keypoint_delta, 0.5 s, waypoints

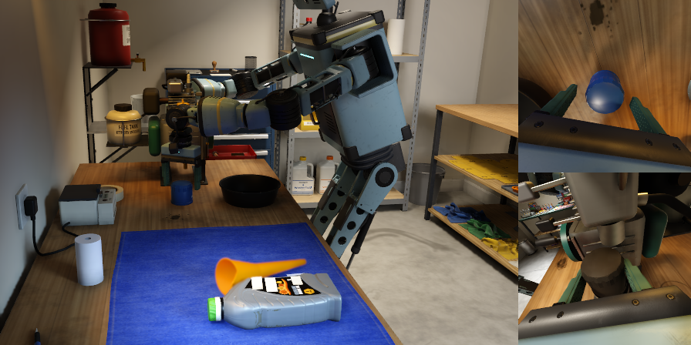R -273 409 1985, 23 35 -91, -97 0 -25, 64. L -225 512 1579, 1 100 0, -94 0 34, 95. Base. Camera 1353, 1 29 96, 100 -2 0

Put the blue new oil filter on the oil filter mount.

R501500500485499496511499504 L500521499500500499500500499 B500500500
